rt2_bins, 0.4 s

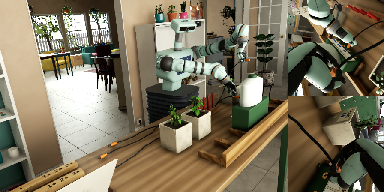R 602 -249 119, 42 -18 -89, 17 98 -11, 0, tips 14 29 91, 16 43 92, 5 38 53. L 610 -106 308, 39 12 -91, 9 98 17, 0, tips 14 -28 90, 16 -43 92, 5 -38 53. Base. Camera 1065 -1541 564, -65 71 -29, 75 65 -9

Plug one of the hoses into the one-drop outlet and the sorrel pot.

0 132 139 76 128 129 139 253 128 129 127 128 127 127 128 128 128 140 112 71 128 129 125 255 128 126 127 128 129 127 128 128 128 128 128 128
